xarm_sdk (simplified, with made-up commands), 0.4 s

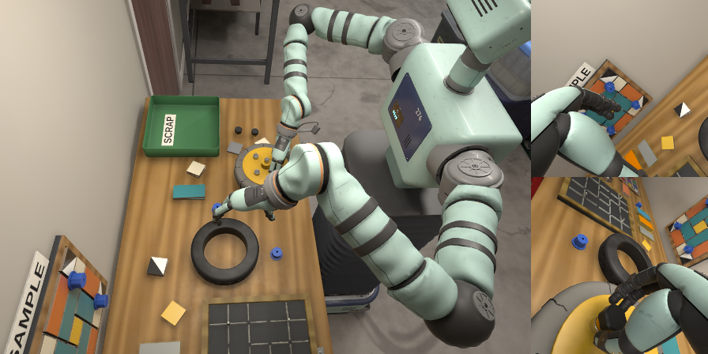R 356 -55 1005, -2 -1 -100, 53 85 -2, 32, tips 13 17 104, 20 62 106, 5 62 105. L 488 278 1310, 0 0 -100, -100 0 0, 81, tips 13 10 103, 20 -89 104, 5 -89 105. Base. Camera 523 581 1898, -11 -55 -83, -99 7 9
right.set_servo_cartesian([356.3, -55.1, 1005.1, -178.9, -0.7, 148.1])
right.set_gripper_position(338)
right.move_thumb(12.7, 17.1, 104.3)
right.move_index(20.2, 61.7, 105.6)
right.move_middle(5.1, 61.9, 105.2)
left.set_servo_cartesian([487.6, 278.5, 1310.1, 179.7, -0.2, -90.0])
left.set_gripper_position(850)
left.move_thumb(12.7, 10.4, 103.3)
left.move_index(19.9, -88.9, 104.3)
left.move_middle(5.4, -89.5, 105.3)
base.move(0.0, 0.0, 0.0)

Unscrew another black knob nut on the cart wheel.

right.set_servo_cartesian([358.6, -55.0, 1006.3, -179.8, 0.0, 96.9])
right.set_gripper_position(311)
right.move_thumb(12.7, 19.6, 104.3)
right.move_index(20.2, 58.7, 105.6)
right.move_middle(5.1, 59.4, 105.1)
left.set_servo_cartesian([487.3, 277.6, 1310.5, 179.8, -0.1, -90.0])
base.move(-0.1, -0.1, 0.0)
